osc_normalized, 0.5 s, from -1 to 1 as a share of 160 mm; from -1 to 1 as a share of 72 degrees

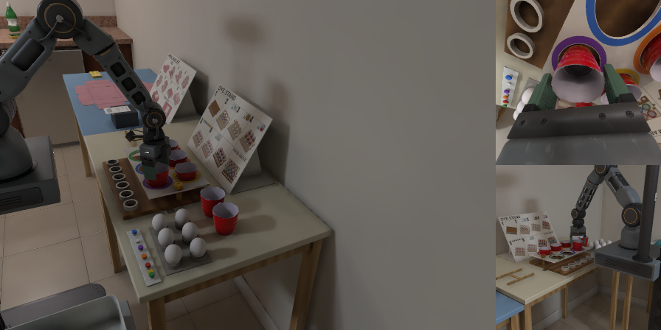R 466 -50 108, 0 0 -100, 71 71 0, 73. Base. Camera 220 -1050 705, 44 75 -49, 88 -48 6

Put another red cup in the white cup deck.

[0.000, -0.001, -0.125, 0.000, 0.000, 0.000, -0.94, 0.000, 0.000, 0.000]
